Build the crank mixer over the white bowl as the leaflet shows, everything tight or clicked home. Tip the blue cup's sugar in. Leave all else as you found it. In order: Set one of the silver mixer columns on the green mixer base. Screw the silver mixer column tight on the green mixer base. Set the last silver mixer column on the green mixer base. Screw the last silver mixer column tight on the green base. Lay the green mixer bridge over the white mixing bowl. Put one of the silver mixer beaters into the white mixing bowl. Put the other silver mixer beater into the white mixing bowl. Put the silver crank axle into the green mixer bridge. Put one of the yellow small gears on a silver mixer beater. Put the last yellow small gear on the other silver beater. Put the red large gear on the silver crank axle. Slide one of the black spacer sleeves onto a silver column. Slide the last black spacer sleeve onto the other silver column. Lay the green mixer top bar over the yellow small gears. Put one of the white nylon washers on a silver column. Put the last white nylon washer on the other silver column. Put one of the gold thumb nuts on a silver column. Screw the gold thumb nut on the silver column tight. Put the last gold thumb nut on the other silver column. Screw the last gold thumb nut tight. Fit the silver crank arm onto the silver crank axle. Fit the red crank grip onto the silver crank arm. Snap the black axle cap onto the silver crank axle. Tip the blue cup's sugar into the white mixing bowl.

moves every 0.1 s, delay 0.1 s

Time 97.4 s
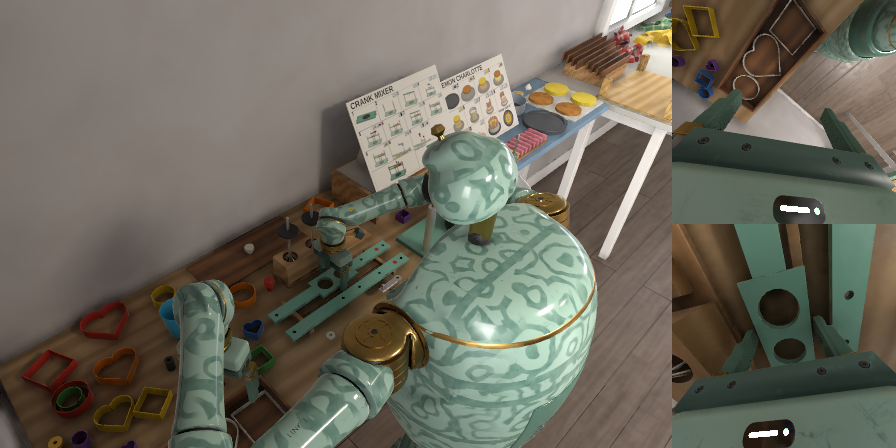C540 R498778514500600500568500427067e565697520 L451709382500600500596500471110e468669314

R500499500500500500490
R500499500500500501490
R500499500500500501490
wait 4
R501490500
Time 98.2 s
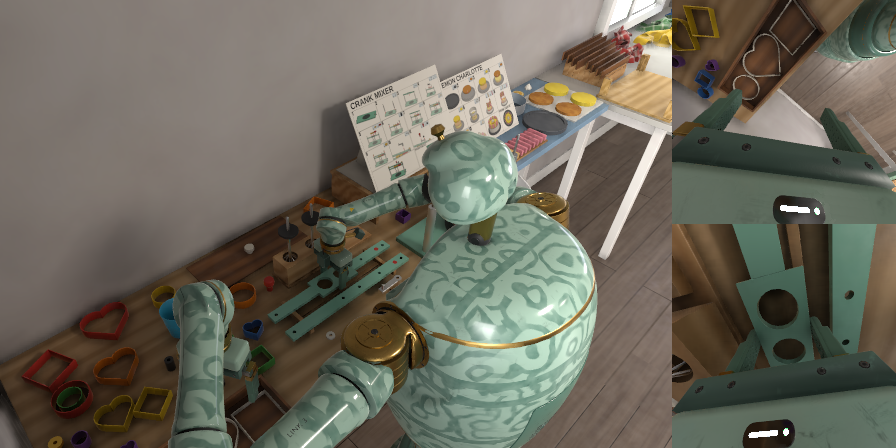C540 R498778514500600500568500427068e565697520 L451709382500600500596500471110e468669314

R503480501
R511470507
R520463513
R527460519
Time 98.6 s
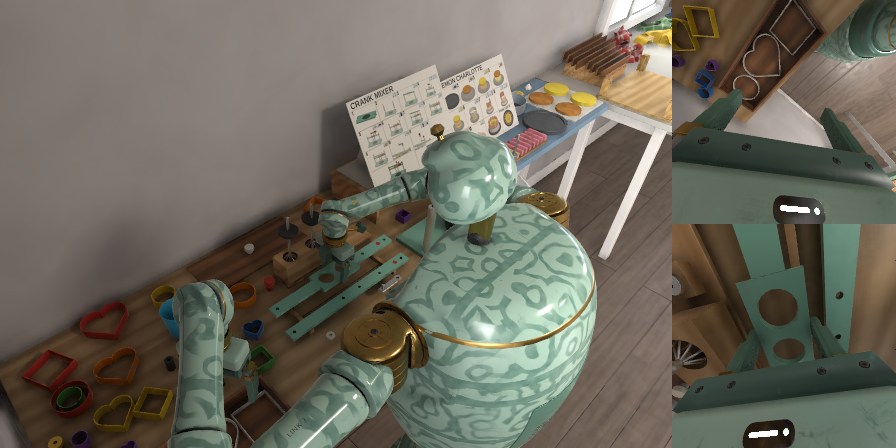C540 R500771515499600500569501427068e568692523 L451709382500600500596500471110e468669314

R531460521499500499500
R533461522
R533462522
R533462522
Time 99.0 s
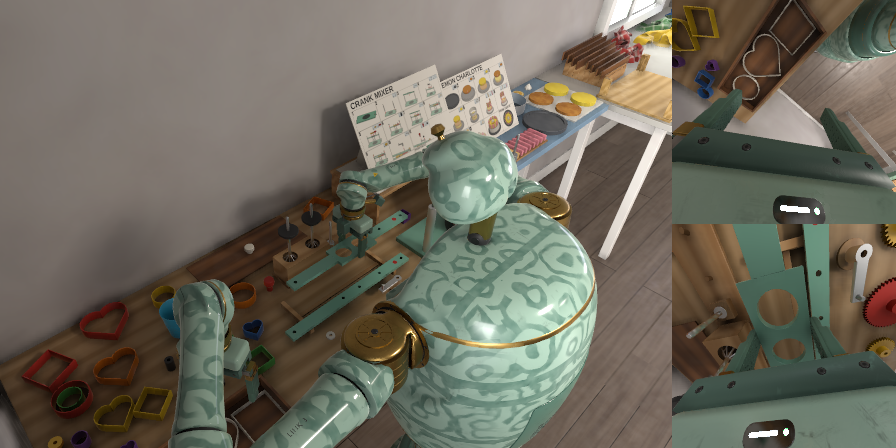C540 R511756523500600500569500428068e583681531 L451709382500600500596500471110e468669314

R533462523
R533461523
R532461523
R532461522
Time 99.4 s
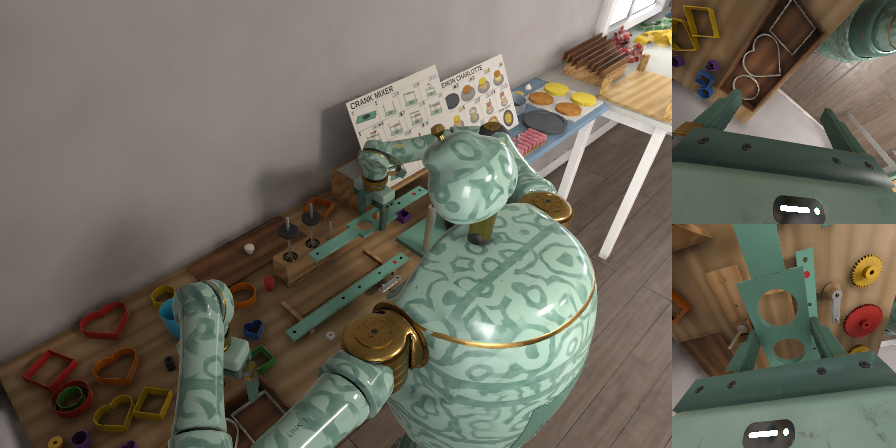C540 R527738535500600500569500428068e599671535 L451709382500600500596500471110e468669314

R532461522
R532461523
R533462523
R535466524
